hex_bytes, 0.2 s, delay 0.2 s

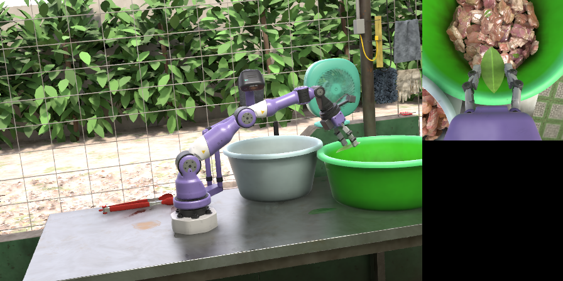R 425 369 1797, 48 87 11, 39 -9 -92, 46. Camera 575, -2 17 98, 100 9 0

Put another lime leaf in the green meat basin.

7A67B79F27FC8277E6722
